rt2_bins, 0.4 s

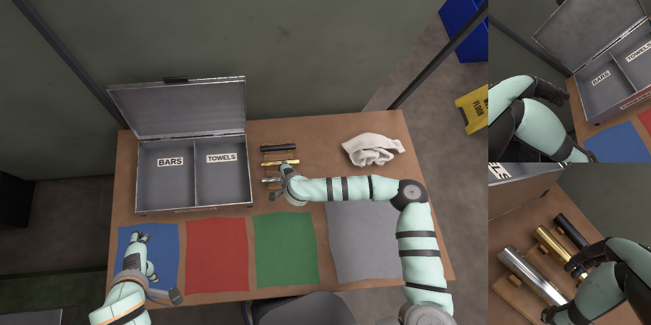R 579 -124 902, 0 0 -100, 97 -26 0, 50, tips 13 8 105, 18 70 105, 4 71 105. L 429 307 1226, 0 0 -100, -100 0 0, 81, tips 13 10 103, 18 -89 104, 3 -90 105. Base. Camera 341 117 1891, 32 -12 -94, -34 -94 0

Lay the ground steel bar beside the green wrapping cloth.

0 128 128 110 128 129 128 99 128 128 128 128 128 128 128 128 128 128 128 128 128 128 128 0 128 128 128 128 128 128 128 128 128 128 128 128
